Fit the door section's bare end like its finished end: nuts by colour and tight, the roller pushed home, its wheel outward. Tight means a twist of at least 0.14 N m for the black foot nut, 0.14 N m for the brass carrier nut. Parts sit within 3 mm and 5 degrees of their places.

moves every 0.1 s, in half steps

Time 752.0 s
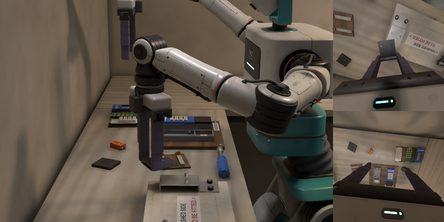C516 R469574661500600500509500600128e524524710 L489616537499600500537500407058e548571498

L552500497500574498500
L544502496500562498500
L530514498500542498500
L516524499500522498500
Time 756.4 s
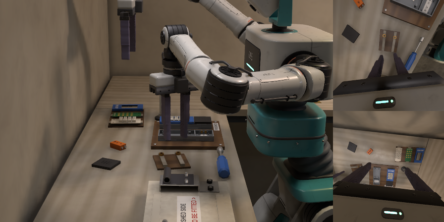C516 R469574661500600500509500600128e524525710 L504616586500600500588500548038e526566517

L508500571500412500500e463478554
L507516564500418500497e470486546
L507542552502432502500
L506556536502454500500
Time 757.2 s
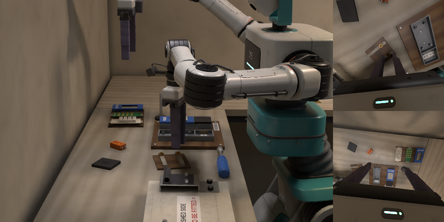C516 R469574661500600500509500600128e524525710 L506628602500600499537500593030e518567529

hold
hold
L500514500502500500500
L500528498
L500530498
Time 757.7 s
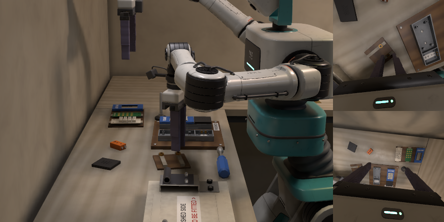C516 R469574661500600500509500600128e524525710 L506631602500600500537500593030e518569528

L500522500
L500512500
hold
hold
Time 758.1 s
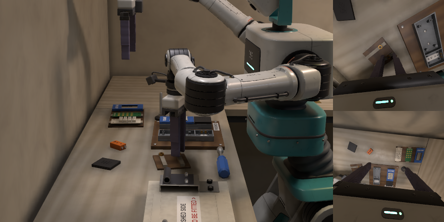C516 R469574661500600500509500600128e524525710 L506634602500600500537500593030e518571528

L500500500500500500470
hold
hold
hold
hold
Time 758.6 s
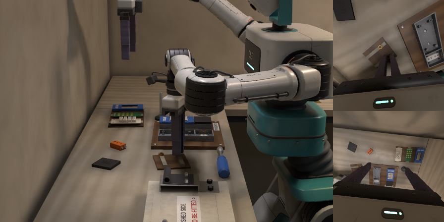C516 R469574661500600500509500600128e524525710 L506634602500600500537500593012e518571528

hold
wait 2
L500478502
L500454500500498500500
L501424488500488500500
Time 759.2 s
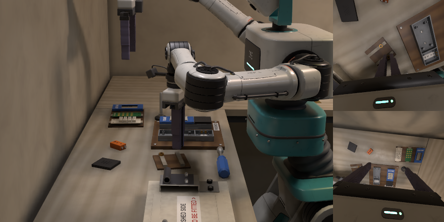C516 R469574661500600500509500600128e524525710 L506627602500600500536500593012e518568528

L501410474500474500500
L501430446500450500500
L502462422498426498500
L505484410500414498500e558488429
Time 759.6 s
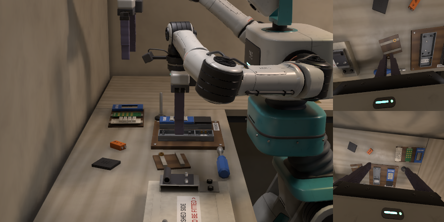C516 R469574661500600500509500600128e524525710 L506614589500600501493499600012e524561519

L505494408500412500500e564492431
L505498410498412500500
L505500410498412498500
L505498410498414498500
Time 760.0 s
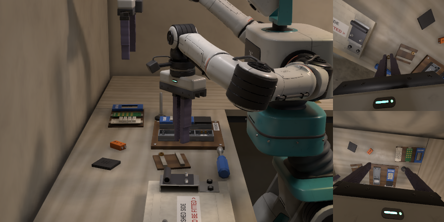C516 R469574661500600500509500600128e524525710 L507614569500600501433499574012e539561504

L505498410498414500500
L505498410498412500500
L505498410498414500500
L504498416500420500500
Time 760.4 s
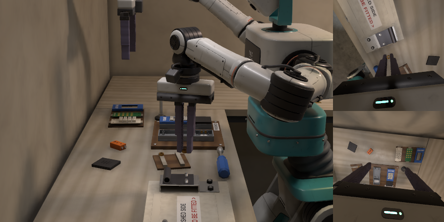C516 R469574661500600500509500600128e524525710 L509613550500600501402499518012e554564495

L504502426500428500500
L501514450498452498500
L499524476498476498500
L500520492498490500500
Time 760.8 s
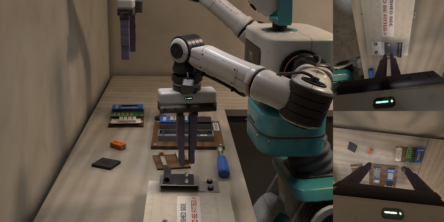C516 R469574661500600500509500600128e524525710 L509617541500600500401500487012e563566492

hold
L500500500
hold
hold
hold
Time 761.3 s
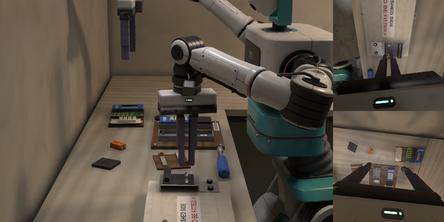C516 R469574661500600500509500600128e524525710 L509617540500600500401500487012e563566491

L500502500
L500506500
L500510500
L500512500
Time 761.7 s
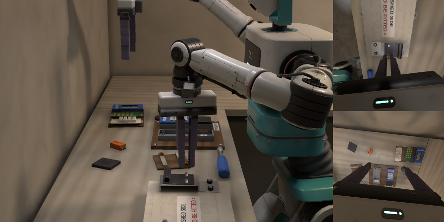C516 R469574661500600500509500600128e524525710 L509618540500600500401500487012e563567491

L498512500
L498510500
L500510500
L500510500
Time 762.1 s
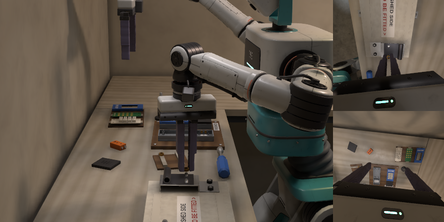C516 R469574661500600500509500600128e524525710 L509621540500600500401500487012e563567491

L500510500
L500510500
L500508500
hold
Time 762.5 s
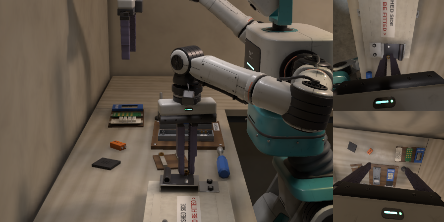C516 R469574661500600500509500600128e524525710 L509622540500600500401500487012e564568491

hold
L500502500500546500500e502496500
L500502500500592500500
L500502500500610500500
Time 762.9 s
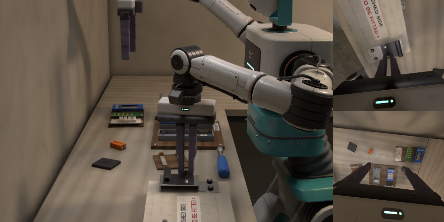C516 R469574661500600500509500600128e524525710 L509622540500600500405500530012e564568491

L498502500500612500500
L498502500500612500500
L498502500500612500500e504496498
L498502500500612500500
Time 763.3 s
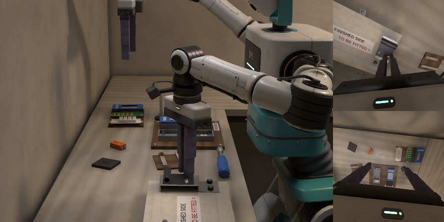C516 R469574661500600500509500600128e524525710 L509623540500600500458500591012e564568491

L498502500500612500500
L498502500500612500500
L498502500500612500500
L498502500502612500500
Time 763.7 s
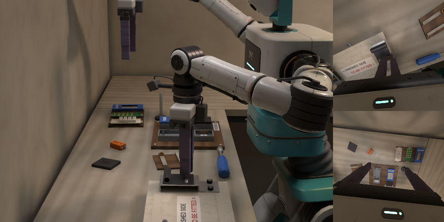C516 R469574661500600500509500600128e524525710 L509623540500600500540500592012e564568491

L498502500500612500500
L498502500500612500500e500498500
L498502500500612500500
L498500500502610500500
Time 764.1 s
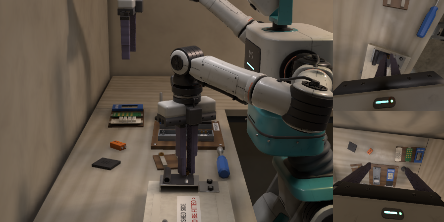C516 R469574661500600500509500600128e524525710 L509623540500600500595500532012e564568491

L498500500502610500500
L498500500500612502500
L498500500500612502500e500496502
L500500500500612500500
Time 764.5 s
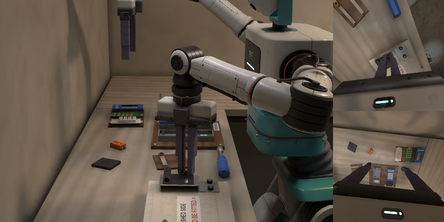C516 R469574661500600500509500600128e524525710 L509623540500600500587500451012e564569491

L500500500500612500500
L500500500500612500500
L500500500500612500500
L500500500500612500500
